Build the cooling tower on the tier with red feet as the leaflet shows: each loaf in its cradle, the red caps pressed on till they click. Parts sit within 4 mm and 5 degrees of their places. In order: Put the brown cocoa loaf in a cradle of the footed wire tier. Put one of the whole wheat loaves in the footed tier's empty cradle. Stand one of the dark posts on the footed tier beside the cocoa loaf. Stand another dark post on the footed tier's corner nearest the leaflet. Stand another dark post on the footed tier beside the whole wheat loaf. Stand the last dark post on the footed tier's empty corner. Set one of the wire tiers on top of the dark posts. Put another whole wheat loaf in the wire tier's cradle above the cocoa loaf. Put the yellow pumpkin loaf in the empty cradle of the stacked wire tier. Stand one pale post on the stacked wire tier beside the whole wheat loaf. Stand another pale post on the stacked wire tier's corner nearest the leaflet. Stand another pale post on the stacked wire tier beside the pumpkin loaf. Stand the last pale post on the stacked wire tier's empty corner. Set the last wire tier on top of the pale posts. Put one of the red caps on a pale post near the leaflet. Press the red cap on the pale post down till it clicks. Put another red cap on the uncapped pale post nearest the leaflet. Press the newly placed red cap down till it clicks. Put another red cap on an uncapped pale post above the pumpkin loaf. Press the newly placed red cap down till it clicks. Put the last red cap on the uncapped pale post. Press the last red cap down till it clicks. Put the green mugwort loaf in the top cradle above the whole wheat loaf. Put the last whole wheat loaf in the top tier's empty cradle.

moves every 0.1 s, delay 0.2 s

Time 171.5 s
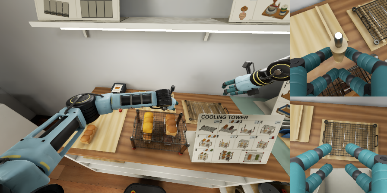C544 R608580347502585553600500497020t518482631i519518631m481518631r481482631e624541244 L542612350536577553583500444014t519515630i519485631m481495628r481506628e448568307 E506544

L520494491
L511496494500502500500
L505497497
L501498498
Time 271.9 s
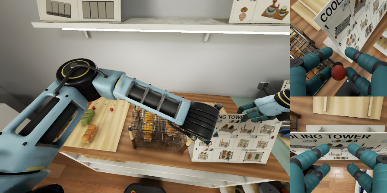C544 R611588313500597525600500499026t518479631i519521631m481521631r481478631e627553227 L556592299547582532556500417017t518517631i519483631m481483631r481517631e458537306 E506544

L499504500m500509497r500491497
L499504499
L499504498
L499505498
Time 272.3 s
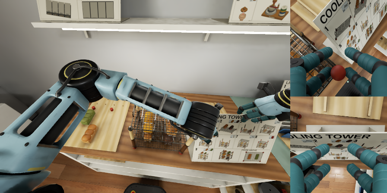C544 R611588313500597524600500499026t518479631i519521631m481521631r481478631e627553227 L557593300547582532556500417017t518517631i519483631m481483631r481517631e458538306 E506544

L499505499
L498506499
L498506499
L498505499
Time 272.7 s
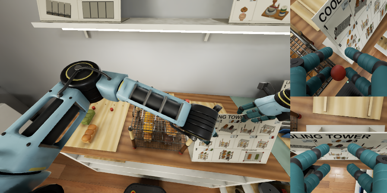C544 R611588313500597524600500499026t518479631i519521631m481521631r481478631e627553227 L557595300547582532556500417017t518517631i519483631m481483631r481517631e459539306 E506544

L499504499
Lm500509496
Lr500491498
hold
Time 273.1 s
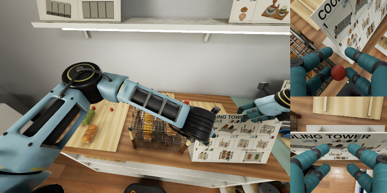C544 R611588313500597524600500499026t518479631i519521631m481521631r481478631e627553227 L557597300547582532556500417017t518517631i519483631m481483631r481517631e459540306 E506544

Lm500509497
Lt500504500i500496500m500506498r500494498
Lt500510500i500490500m500499498r500502498
L498500499m500497498r500503498
